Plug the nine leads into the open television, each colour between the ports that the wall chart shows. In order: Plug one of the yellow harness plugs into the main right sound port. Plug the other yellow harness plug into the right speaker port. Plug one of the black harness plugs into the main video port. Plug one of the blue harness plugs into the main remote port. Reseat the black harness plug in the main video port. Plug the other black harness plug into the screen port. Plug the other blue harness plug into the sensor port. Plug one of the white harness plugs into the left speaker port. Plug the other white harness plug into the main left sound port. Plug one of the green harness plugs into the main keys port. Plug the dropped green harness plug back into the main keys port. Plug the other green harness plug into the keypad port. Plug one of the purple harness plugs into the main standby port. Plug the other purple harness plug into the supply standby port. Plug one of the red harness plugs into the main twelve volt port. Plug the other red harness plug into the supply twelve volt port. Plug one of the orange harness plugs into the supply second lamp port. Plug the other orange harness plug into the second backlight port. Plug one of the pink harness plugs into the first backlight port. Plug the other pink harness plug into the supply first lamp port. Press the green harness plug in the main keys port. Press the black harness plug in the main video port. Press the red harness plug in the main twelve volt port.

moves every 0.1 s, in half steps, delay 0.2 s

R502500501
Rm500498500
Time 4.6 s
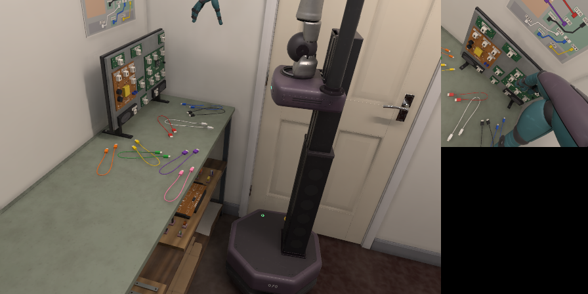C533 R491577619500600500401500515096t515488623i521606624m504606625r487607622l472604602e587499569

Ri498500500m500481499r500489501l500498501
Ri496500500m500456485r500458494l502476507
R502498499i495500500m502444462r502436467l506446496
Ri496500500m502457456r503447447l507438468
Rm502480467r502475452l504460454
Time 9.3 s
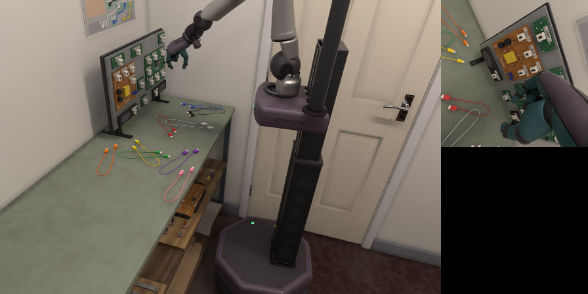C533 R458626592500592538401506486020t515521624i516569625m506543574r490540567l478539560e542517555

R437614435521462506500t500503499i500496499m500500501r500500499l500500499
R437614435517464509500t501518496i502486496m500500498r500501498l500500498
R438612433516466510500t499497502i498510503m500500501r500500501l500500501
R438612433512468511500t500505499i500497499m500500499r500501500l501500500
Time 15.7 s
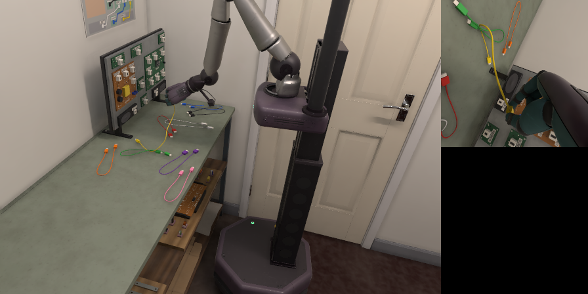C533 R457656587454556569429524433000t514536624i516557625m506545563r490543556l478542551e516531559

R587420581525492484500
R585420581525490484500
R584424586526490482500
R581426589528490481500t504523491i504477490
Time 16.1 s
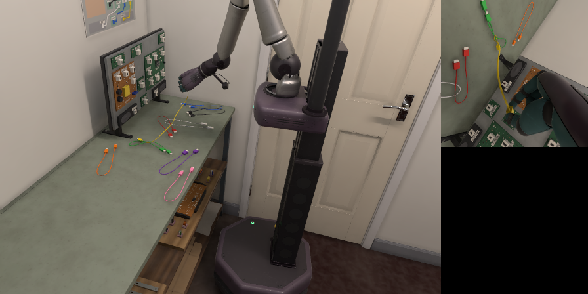C533 R471643600455551574435538434000t513536624i516557625m506545563r490543556l478542551e535520561

R577430592530490481500t504520493i503480492
R572436595530490481500t503512496i502487495r500500499
R566442601533488478500t503513496i502486495
R559450608534488475500t502512496i502487495
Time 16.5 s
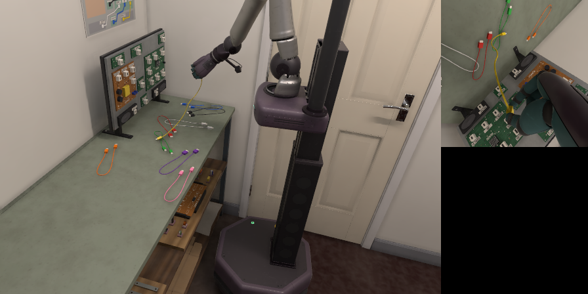C533 R484631614455543578444554437000t514536624i516558626m506545563r490543556l478542551e553514559

R546462613536486475500
R532476616538486474500
R509498614538486474500
R489516610538486474500
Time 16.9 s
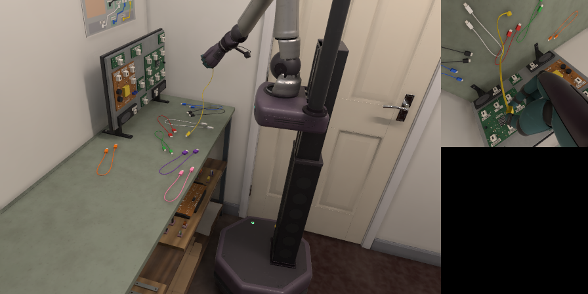C533 R493623631454534582457572446001t514535624i516557625m506545563r490543556l478541551e557514560

R464538605536486475500t502515495i502487495
R448552599535486477500t503517494i503484494
R434566593533486478500t503520493i503481492
R423574584532488480500t504522492i504479491
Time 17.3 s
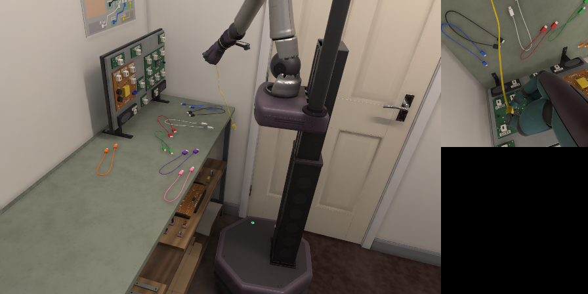C533 R491626649451524584472587459001t514535624i516557625m506545563r490543556l478541551e541519569

R416580575530488481500t504525490i505476489
R410582569526490484500t504527489i505474488
R408584563525490484500
R405586560523490487500
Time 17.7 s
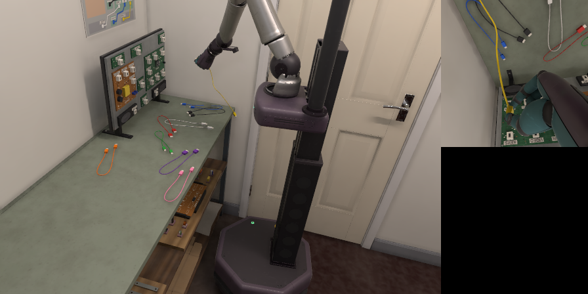C533 R479637663448515584485595473000t514536624i516557625m506545563r490543556l478541551e516534575

R403586554523490487500
R400586551521492487500
R397584545519492488500e423630508
R396580544516494489500
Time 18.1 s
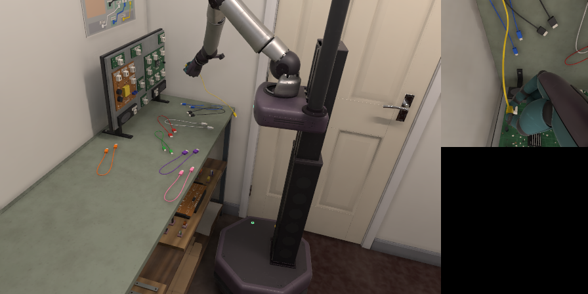C533 R463651674444509583495599486000t513536624i516557625m506545563r490543556l478541551e498554576

R405566537
R419550528
R444530517
hold
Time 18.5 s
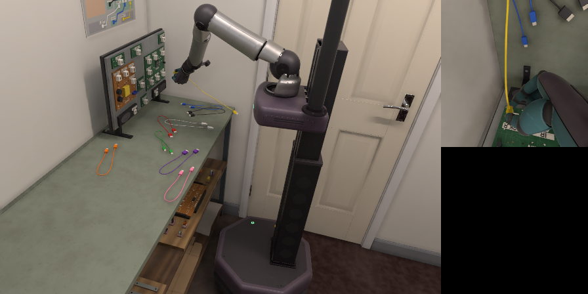C533 R447663681442506581501600494000t513536624i516557625m506545563r490543556l478541551e491571579

hold
Rt505519493i503481492
Rt504512496i502488495
hold
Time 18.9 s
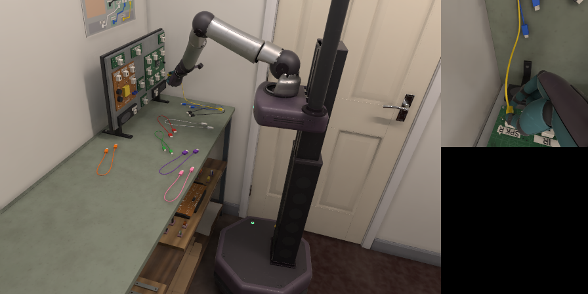C533 R442666683442506582501600494000t513536624i516557625m506545563r490543556l478541551e490574581

hold
Ri501487496
R501498498
hold
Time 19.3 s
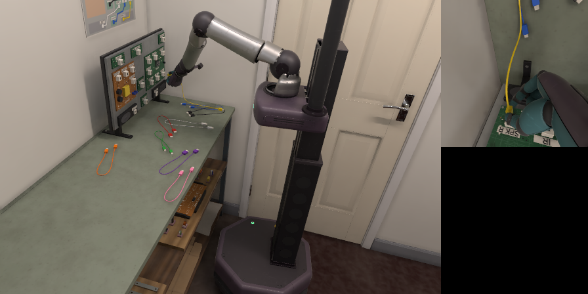C533 R442666683442506581501600494001t515535624i517558625m506545563r490543556l478541551e490574581

hold
hold
R498498501506498498500
R492498502510498497500t501512496
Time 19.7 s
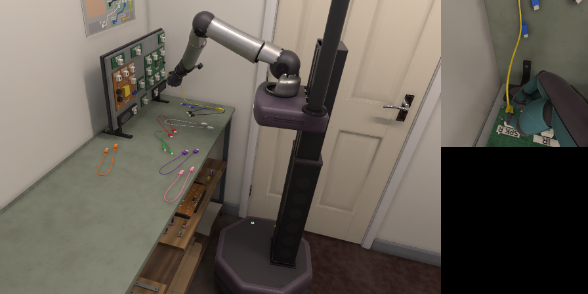C533 R441666682442506581501600494001t515535624i516558626m506545563r490543556l478541551e490573581

R488498502510498497500
R490498501
R492498500
R494498502502500499500
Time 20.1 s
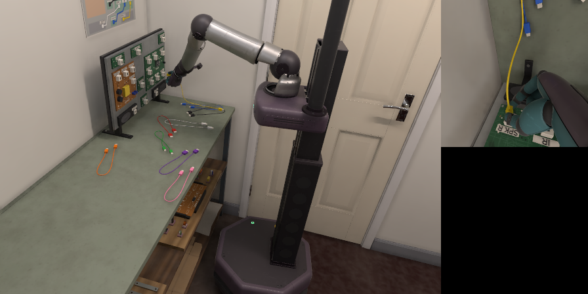C533 R440666683442503581502600498001t515535624i516558626m506545563r490543556l478541551e488577578

R492498502501500498500
R490496503503500495500
R488494502
R486494502503500495500t500515495i503484493
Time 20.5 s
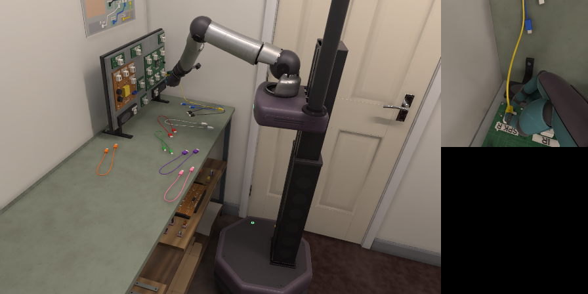C533 R439666683442503581503600499001t515535624i516558626m506545563r490543556l478541551e488578578

R482494501503498495500t500517494i503481492
R480494502503498495500t500519493i504478491
Rt500522492i504476490
Rt500524490i505474488
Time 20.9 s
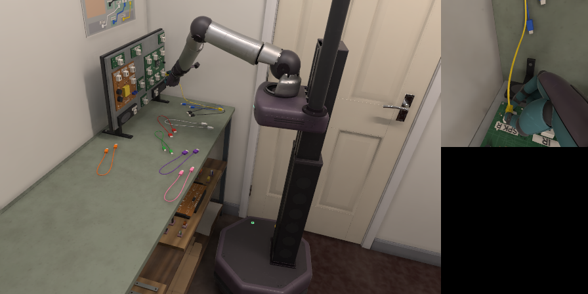C533 R438666683442504582507600500001t516536624i516558625m506545563r490543556l478541551e488578578

Rt500525490i505472487
hold
hold
hold
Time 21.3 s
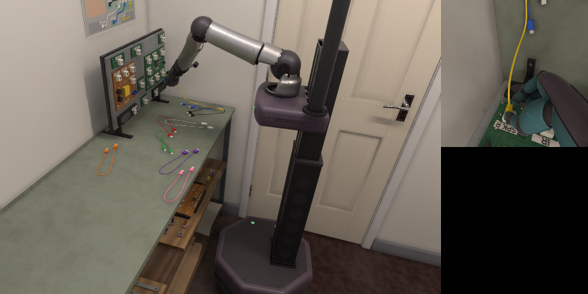C533 R437666683442505582508600500000t516536624i516558626m506545563r490543556l478541551e488578578

R489494503496492501500
R489494503494486502500
hold
R487494504499490502500
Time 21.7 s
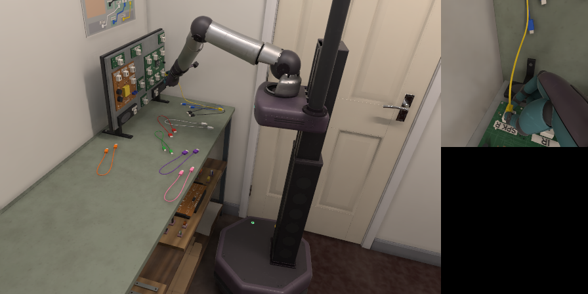C533 R437666683441505581508600499000t516536624i516558626m506545563r490543556l478541551e490576581

R484494503t498525490
R482494501
R486496502
R485494500
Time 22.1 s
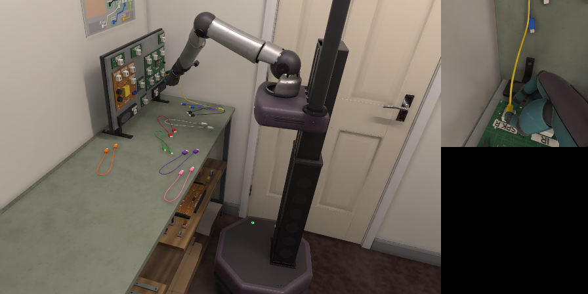C533 R437665684438506578508600498000t516536624i516558626m506545563r490543556l478541551e491575583

hold
hold
R496496499
R504498499
R506498498
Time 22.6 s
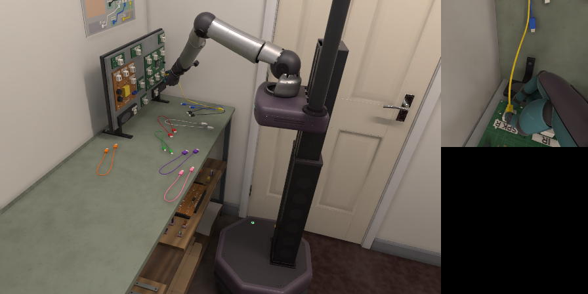C533 R437665684438506578508600498000t515536624i516558626m506545563r490543556l478541551e491575583

R504498499500498500500t499519493i504478491
R499498498t500507498i501493498
Rt501499500i500501500
R498498499t500497500i499503500
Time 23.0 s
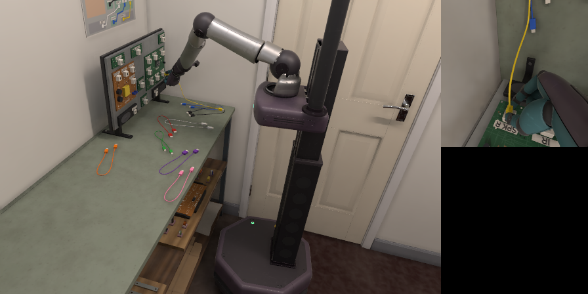C533 R437665684437506577508600499001t515536624i516558626m506545563r490543556l478541551e491575583

R498498499t500495500i499505500
R499498498t500492499i499507499m500499505r500498504l500500503
R503498497t500495500m500499504r500499504l500499503
R508496493i500503500m500499508r500498507l501498506
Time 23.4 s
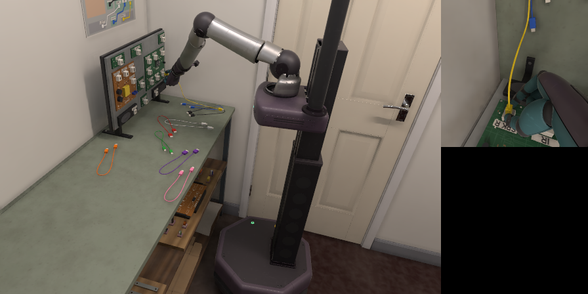C533 R436665684437506577508600499006t515532624i515562626m506545563r490543556l478541551e491575583

R515496487l500499504
R527496473m500501504r500500504l500500503
R540496459m500500502r500500502l500500502
R549496448m500500502r500500502
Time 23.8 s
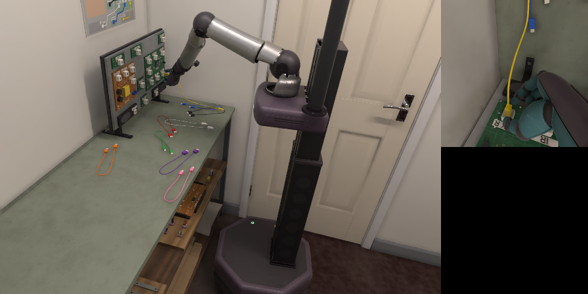C533 R437665683437506577508600499012t515528624i515567626m507543571r490541563l478540557e490574581

R553494447m500500502
R540494461m500500502r500500502l500500501
hold
hold
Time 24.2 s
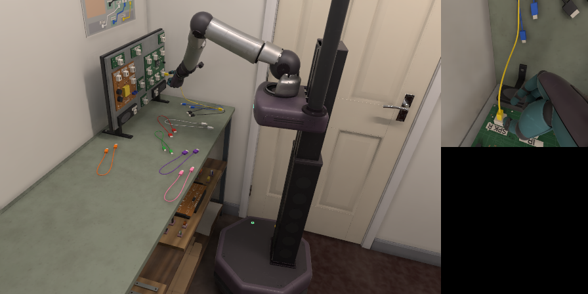C533 R445665675437506577508600498012t515528624i515566626m507543573r490541565l478540558e488572571

Rl501499501
hold
hold
R521500487501496498500t500499500i500501500
R540500473504492493500
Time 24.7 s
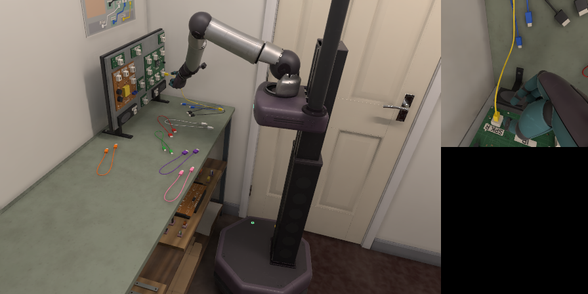C533 R446665673437506577508600499012t515528624i515566626m507543574r490541566l479539560e488572570

R551498454506482486500e496490459
R549492441510474478500t500499500e498488451
R544492437513468473500e500486450
R540492438512464471500e500490450
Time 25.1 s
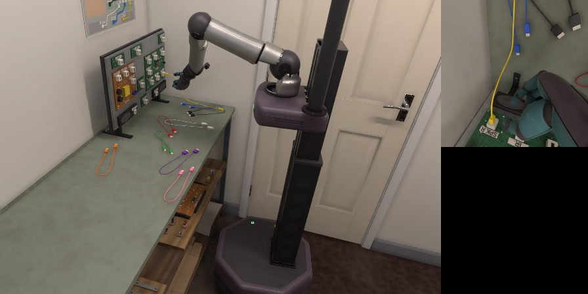C533 R452664667431508572514599502013t515527624i515567626m507543574r490541566l479539560e487571564

R537494441512464469500e499494456
R535496444512464469500e499492456
R535500448512464469500
R533502450512464469500
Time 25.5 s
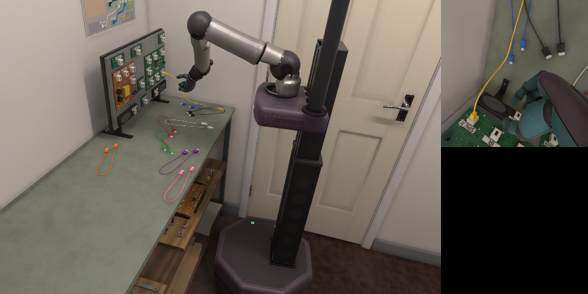C533 R458664657420516558529595513014t515526624i515567626m507543574r490541566l479539560e487569556

R532504455509464468500
R533506457509464466500
R530506462507464467500
R531510466507464467500
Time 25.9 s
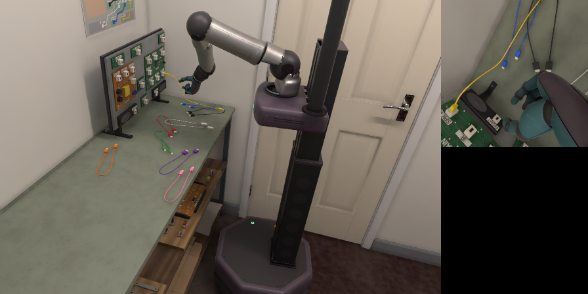C533 R463665648414528542542587526014t515526624i515567626m507543574r490541566l479539560e487569551

R533510469507466467500
R531512472507466467500
R532514476506466465500
R534516480504466465500
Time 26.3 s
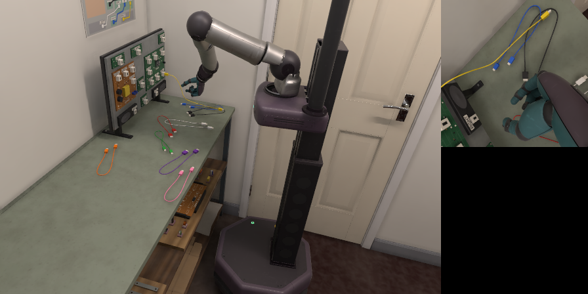C533 R467667642414543527551577538014t515526624i515567626m507543574r490541566l479539560e487568548

R533516484504466465500
R533518486504466465500
R534518490504466463500
R536520494501468462500
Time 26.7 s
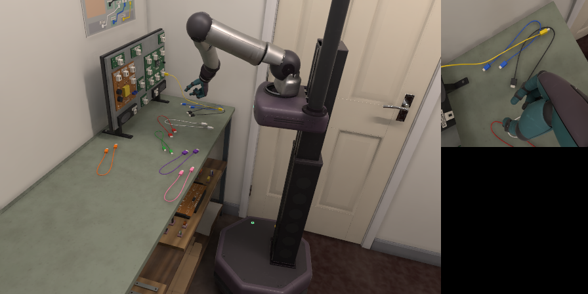C533 R473671639420559512556566550014t515526624i515567626m507543574r490541566l479539560e487569547

R535520498501468462500
R536520502501468462500
R537520506501468462500
R538520508501470462500
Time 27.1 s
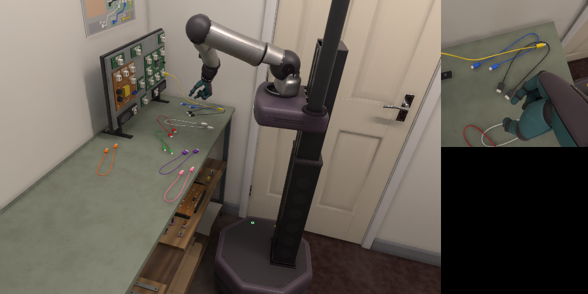C533 R478675637434575499559553562014t515526624i515567626m507543574r490541566l479539560e486571547

R537522512499470461500
R536522516499472461500
R537522520499472461500
R537520525499472461500
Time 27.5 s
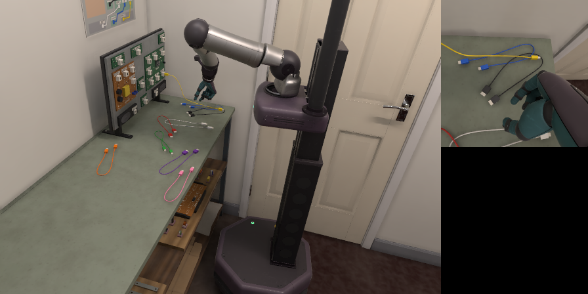C533 R485679638452587489557540571014t515526624i515567626m507543574r490541566l479539560e485577548

R538520528498472459500
R537520533498472459500
R536520535498474459500
R535520540498474459500
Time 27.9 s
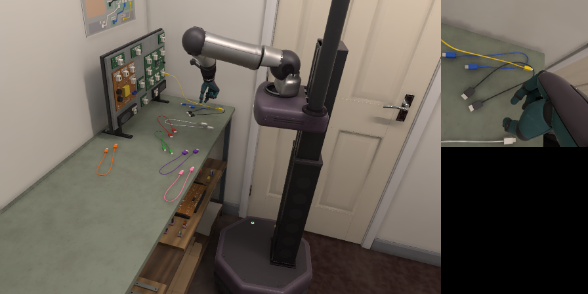C533 R492683642475595482553529580014t515526624i515567626m507543574r490541566l479539560e483585550

R536520544498476457500
R535518548498476457500
R534518550498476457500
R533518555498476457500
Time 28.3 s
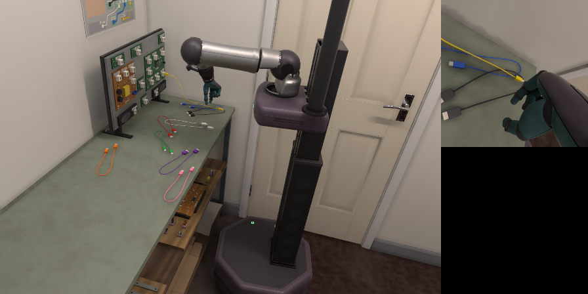C533 R498686649501598479547518587014t515526624i515567626m507543574r490541566l479539560e481595553

R532518559498478457500
R531518562498478457500
R530518566497480455500
R528520567498480457500
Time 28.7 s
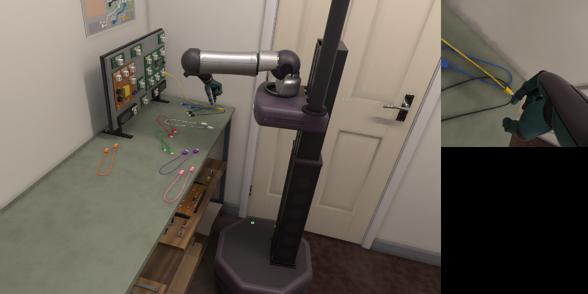C533 R504689658527594479538509592014t515526624i515567626m507543574r490541566l479539560e482606559

R530524558498484465500
R532528543498488473500
R524522524500494485500
R514512511
